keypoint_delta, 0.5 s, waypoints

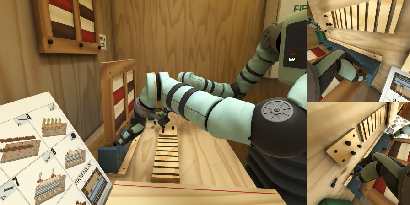R 35 280 891, -50 71 49, -39 32 -86, 6, tips 13 30 104, 18 48 105, 3 50 105. L -93 252 532, -72 64 -26, -15 -51 -85, 12, tips 13 -22 105, 13 -57 105, 5 -36 62. Base. Camera 353, 0 24 97, 100 1 0

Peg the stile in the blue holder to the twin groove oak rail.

R510531492454430517460434531t500506499i499497499m500498499 L557490559538539505533526502t500500500i501500500m500500500 B501500500
